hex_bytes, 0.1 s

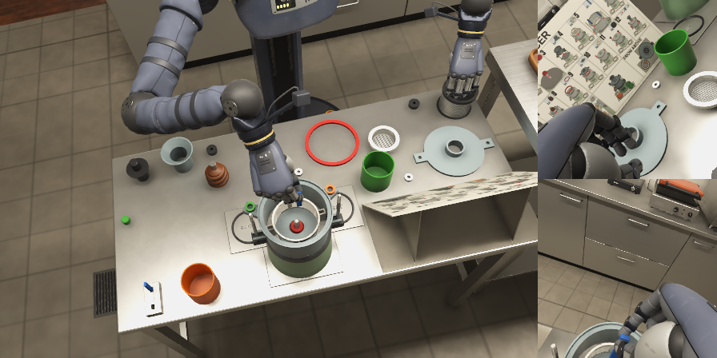R -22 842 420, 34 94 3, 8 0 -100, 0, tips 15 40 124, 16 56 125, 6 45 63, -10 43 56, -22 42 51. L 384 1028 807, 0 100 1, 17 -1 99, 13, tips 18 -40 123, 22 -68 126, 4 -68 126, -13 -68 121, -27 -70 109. Base. Camera 1178, -8 88 47, 100 9 0

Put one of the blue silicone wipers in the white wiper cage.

88C7D788D8157FE79EFF08008008008008008008008008008008008008008008007678B38628117F6802DEF800800800800800800800800800800800800800800800800800800
